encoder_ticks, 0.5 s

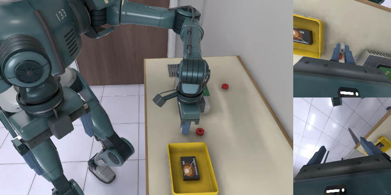R joints 108 42 -90 114 -73 95 -108, 391 -144 946, 0 0 -100, 0 100 0, 110. L joints 79 41 -84 98 82 -90 100, 475 179 791, 0 0 -100, -69 73 0, 15. Torso joints 269. Base. Camera 710 -232 1325, -52 54 -66, 74 67 -3
3279,2529,1021,3340,1220,3132,820,110,2950,2516,1097,3162,2982,1019,3182,15,269,0,0,2048

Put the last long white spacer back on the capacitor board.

3279,2529,1021,3340,1220,3132,820,110,3029,2586,1167,3228,3069,912,3179,9,269,0,0,2048
